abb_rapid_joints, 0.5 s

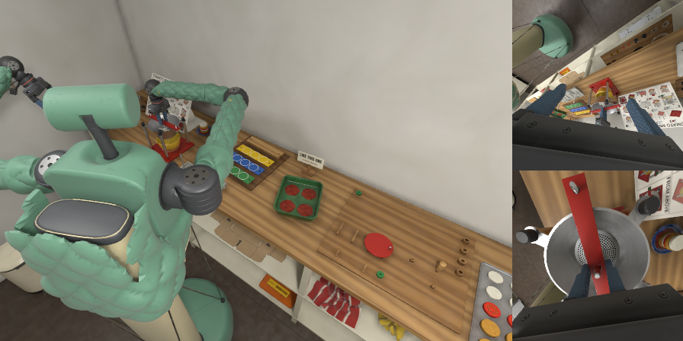R joints 92 3 -95 82 -88 84 15, 758 250 207, 0 0 -100, 89 -45 0, 28. L joints 112 99 -89 111 117 -98 -55, 519 640 423, 12 -41 -90, 96 29 0, 110. Torso joints 760. Base. Camera -454 -516 1098, 70 13 -70, 17 -99 -1
T_ROB_R: MoveAbsJ [91.9,3.4,-95.3,82.0,-87.7,84.5,15.0], vmax, fine, tool0;
T_ROB_R: g_MoveTo 27.7;
T_ROB_L: MoveAbsJ [111.7,99.2,-89.5,111.0,116.5,-98.0,-55.1], vmax, fine, tool0;
T_ROB_L: g_MoveTo 110.0;
Set_torso [760.4];
Set_base [0.0,0.0,0.0];

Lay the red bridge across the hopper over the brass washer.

T_ROB_R: MoveAbsJ [91.8,3.4,-95.4,82.0,-87.8,84.4,14.9], vmax, fine, tool0;
T_ROB_R: g_MoveTo 41.7;
T_ROB_L: MoveAbsJ [111.7,99.2,-89.5,111.0,116.5,-97.9,-55.1], vmax, fine, tool0;
